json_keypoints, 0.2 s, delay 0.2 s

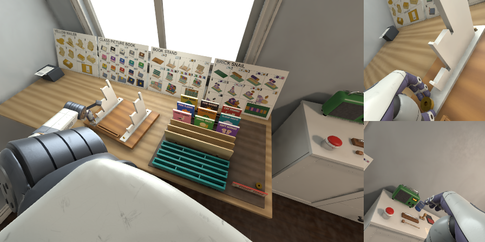R 501 -405 378, 53 0 -85, 85 0 53, 96, tips 15 -12 123, 21 106 124, 4 106 125, -13 107 122, -28 104 102. L 225 795 51, -1 -1 -100, -30 -95 1, 25, tips 18 -27 124, 24 -66 125, 6 -67 124, -10 -41 58, -22 -40 53. Base. Head 37 52. Camera 110 44 750, 49 36 -79, 60 -80 0
{"right": {"points": [437.4, -404.7, 479.4, 451.9, -405.2, 346.9, 550.2, -404.9, 408.4], "thumb": [15.0, -12.1, 123.0], "index": [21.1, 105.7, 124.2], "middle": [4.0, 106.4, 125.3], "ring": [-12.5, 106.8, 121.6], "little": [-28.1, 104.4, 102.2]}, "left": {"points": [225.8, 796.0, 170.8, 218.3, 773.5, 51.0, 231.8, 816.0, 50.5], "thumb": [17.6, -26.6, 124.0], "index": [23.9, -65.9, 124.6], "middle": [6.1, -66.6, 124.1], "ring": [-10.0, -41.0, 57.9], "little": [-21.9, -39.8, 52.6]}, "base": [0.0, 0.0, 0.000], "head": [0.638, 0.914]}

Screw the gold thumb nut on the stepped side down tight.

{"right": {"points": [437.9, -404.4, 479.0, 452.2, -405.1, 346.5, 550.6, -404.6, 407.9], "thumb": [14.9, -12.0, 123.1], "index": [21.1, 105.6, 124.2], "middle": [3.9, 106.3, 125.3], "ring": [-12.6, 106.7, 121.6]}, "left": {"points": [225.9, 797.1, 170.6, 237.8, 778.4, 50.6, 213.4, 814.8, 50.5], "thumb": [17.5, -27.9, 123.9], "middle": [6.1, -66.8, 124.2], "ring": [-10.2, -40.9, 57.6], "little": [-21.5, -40.0, 52.8]}, "base": [0.0, 0.1, 0.000]}
